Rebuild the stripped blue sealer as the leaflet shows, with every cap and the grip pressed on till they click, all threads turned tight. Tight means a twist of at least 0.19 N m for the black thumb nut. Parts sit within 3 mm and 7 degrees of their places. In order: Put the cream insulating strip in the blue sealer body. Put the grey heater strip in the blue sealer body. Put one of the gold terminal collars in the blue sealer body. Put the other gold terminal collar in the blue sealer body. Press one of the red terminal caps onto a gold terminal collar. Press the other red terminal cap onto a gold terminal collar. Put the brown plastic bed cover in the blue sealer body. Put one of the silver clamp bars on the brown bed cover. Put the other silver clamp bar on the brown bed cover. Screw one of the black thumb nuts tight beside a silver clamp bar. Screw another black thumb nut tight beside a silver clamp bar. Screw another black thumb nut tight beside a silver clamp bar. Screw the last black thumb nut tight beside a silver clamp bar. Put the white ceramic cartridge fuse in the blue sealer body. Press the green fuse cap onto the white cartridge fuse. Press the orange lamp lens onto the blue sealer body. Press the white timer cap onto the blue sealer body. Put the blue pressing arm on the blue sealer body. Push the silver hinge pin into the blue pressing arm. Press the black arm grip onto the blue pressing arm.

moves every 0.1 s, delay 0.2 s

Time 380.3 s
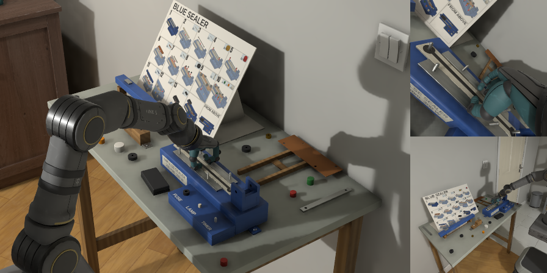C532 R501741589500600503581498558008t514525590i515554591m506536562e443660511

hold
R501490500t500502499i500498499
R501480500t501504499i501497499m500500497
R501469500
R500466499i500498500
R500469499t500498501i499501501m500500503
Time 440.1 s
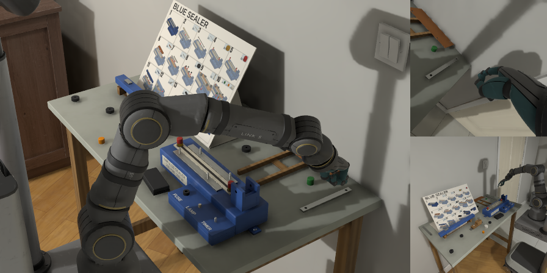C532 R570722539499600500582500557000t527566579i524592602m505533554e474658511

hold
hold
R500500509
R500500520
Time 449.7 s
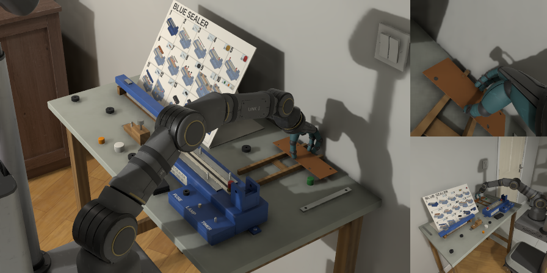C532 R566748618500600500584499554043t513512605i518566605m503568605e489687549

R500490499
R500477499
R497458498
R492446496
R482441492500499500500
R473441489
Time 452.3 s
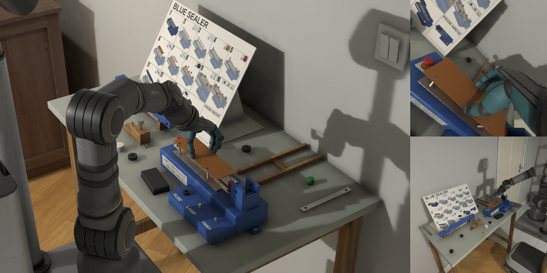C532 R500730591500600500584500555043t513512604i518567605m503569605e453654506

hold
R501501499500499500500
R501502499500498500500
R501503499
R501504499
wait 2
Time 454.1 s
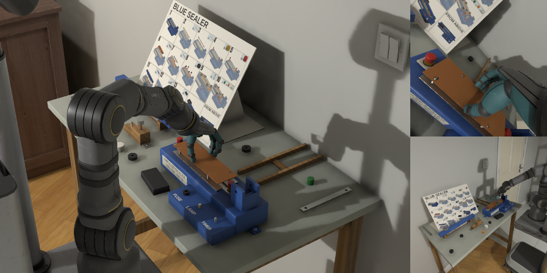C532 R500733591500600500583500556043t513512604i518567605m503569605e453654507

hold
R501501499500501501500
R501503499
R501505499
R501506500
R501506500
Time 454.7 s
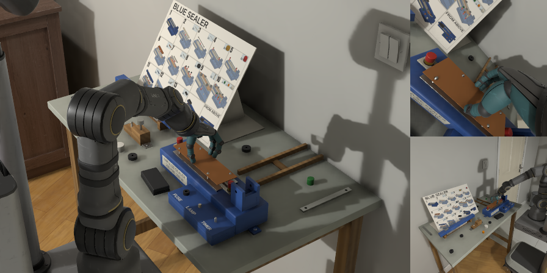C532 R500733591500600500583500556043t513512604i518567605m503569605e453654507

R501506500
R501506499
R501505499
R501504500
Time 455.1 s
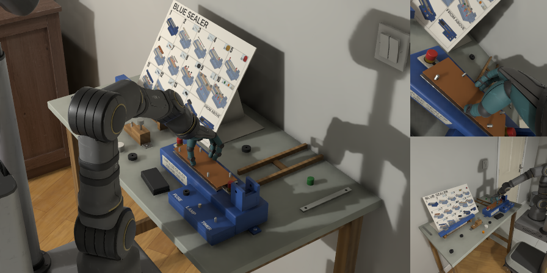C532 R500736591499600500583501556043t513512604i518567605m503569605e454654508

hold
hold
hold
Rt501517497i500492499m500494499
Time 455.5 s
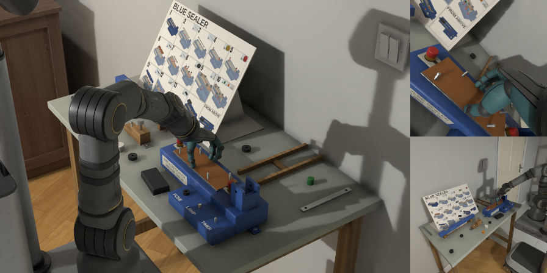C532 R500737591500600500583500556043t513512605i518567605m503569605e454654509

R500501500500500500500t500507499i500498500m500498500
Rt500497500i500505500m500503500
Rt500493500i500507500m500505500
Rt500492500i500508500m500505500
Rt500492500i500506500m500505500
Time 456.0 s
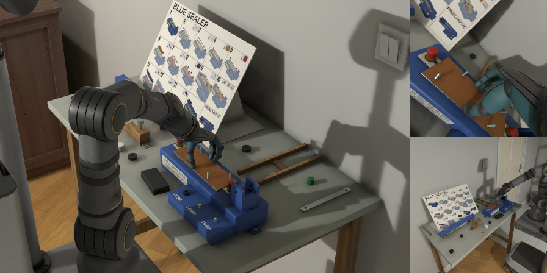C532 R500737591500600500583500556044t513512604i518568605m503570605e454654509

Rt500495500i500502500m500501500
R501499499t500499500i500499500
Rt500501500
hold
hold
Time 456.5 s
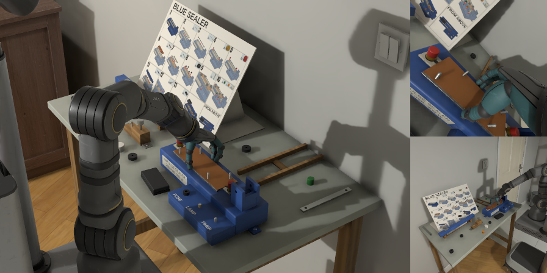C532 R500737591500600500583500556057t513504604i518574605m503574605e454654509

R501494500
R501489500
R501487500
R501489500
R501493500
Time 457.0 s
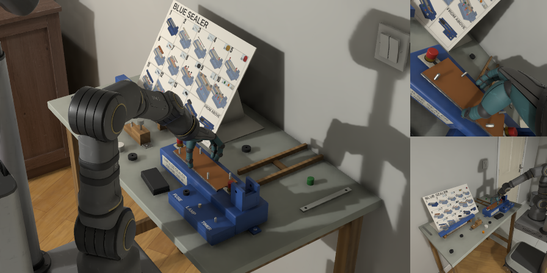C532 R500736591500600500583500556057t513504604i518574605m503574605e454654508

hold
hold
hold
hold
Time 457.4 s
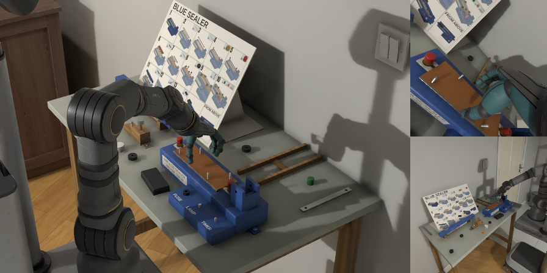C532 R500733591500600500583500556057t513504604i518574605m503574605e453654507

Rt500499500i499502501m500495499
Rt500494501i498507501m500482492
Rt500489500i496512500m501466474
Rt500487498i496512498m502470467
Rm502483468
Rm501495481
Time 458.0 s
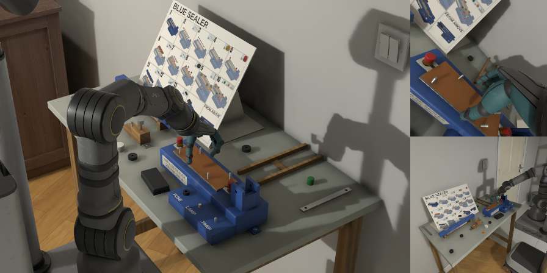C532 R500733591500600500583500556056t512498605i516581606m504554595e453654507

Rm500499492
Rm500500497
hold
R503499500500501500500m500500499
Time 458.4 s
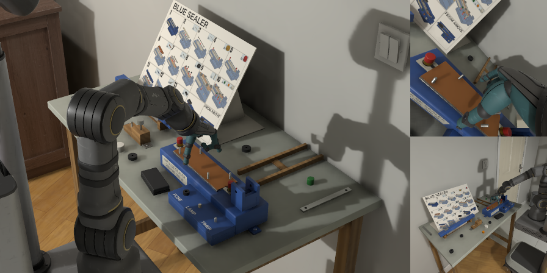C532 R500733591500600500583500556060t512490603i513589604m505537563e453654507

R509497502500504500500
R518495505500509500500
R529494508499514500500
R541493510499520500500
R551493511499525500500
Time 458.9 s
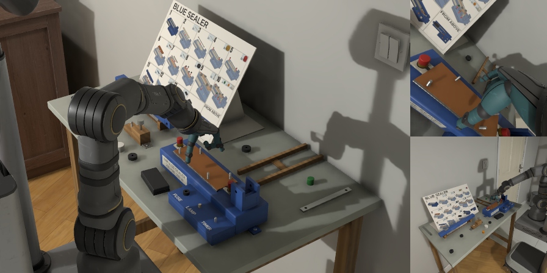C532 R503732592500600500586500550060t512490603i513589604m505537563e455654511

R560494510499529499500
R567497507499533499500e528516546
R572501503499536499500e534522547
R574506497500539499500e540529544
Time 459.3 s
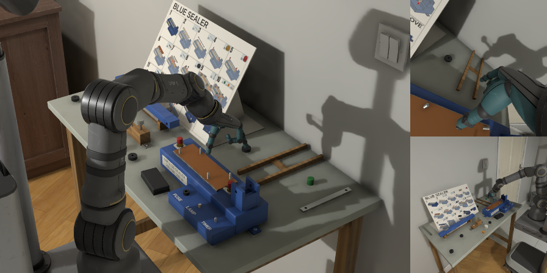C532 R518730595499600499596501527060t512490603i513589604m505537563e459656521

R574511490500540499500e544535540
R572515483500540499500e546540534
R567519477501539499500e547544528
R561523471501538498500e545546520
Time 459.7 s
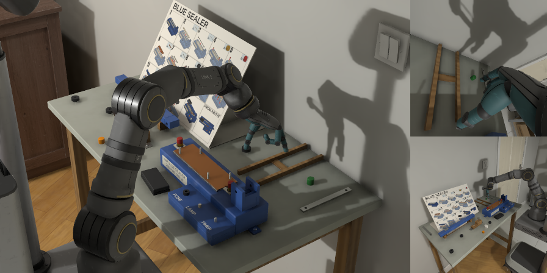C532 R542731596499600498599501483060t512490603i513589604m505537563e471665536

R553524467501536498500e542546513
R545524465501533498500e538544507
R535523467501528499500e532539503
R527520470501524499500e526534500
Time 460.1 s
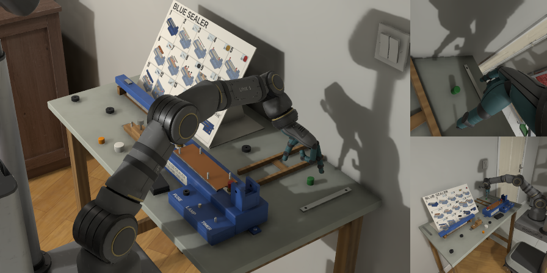C532 R566739585499600499578500437060t512490603i513589604m505537563e490685545

R519516475500518499500
R512511482500512499500
R506506490500507500500
R503502496500503500500
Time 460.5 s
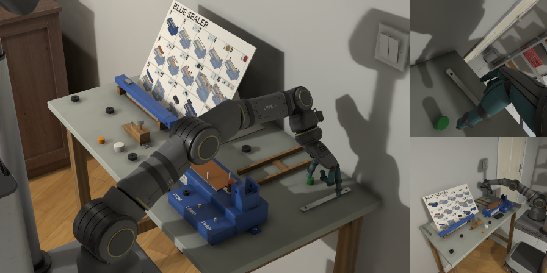C532 R574746577500600500559500420060t512490603i513589604m505537563e497693545

hold
hold
hold
hold
